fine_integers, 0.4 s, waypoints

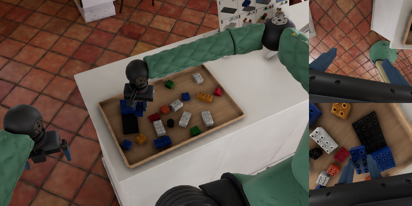R 644 229 70, 0 0 -100, 34 94 0, 30. L 405 560 230, 0 0 -100, 0 -100 0, 110. Base. Camera -48 360 1033, 58 -16 -80, -26 -97 1
64396,22943,7014,-5440,-30886,-41,3038,40548,55975,23002,31408,9,-37,11000,0,0,0

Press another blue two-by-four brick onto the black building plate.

62995,25927,7060,-2000,-31297,-56,2040,40535,55917,23045,31416,8,-14,11000,-8,40,1
